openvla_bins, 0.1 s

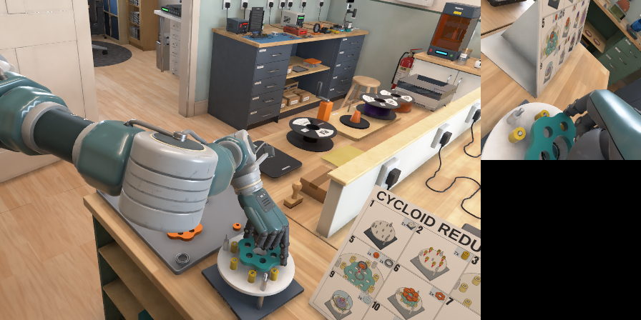R 52 187 769, -13 86 49, 76 41 -51, 59, tips 17 -1 125, 14 100 125, 7 45 63, -10 43 56, -22 42 51. Base. Camera 659, 12 -85 -51

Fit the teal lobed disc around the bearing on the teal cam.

128 129 129 127 127 129 115 128 128 128 128 128 128 128 128 128 128 128 128 128 128 128 128 128 128
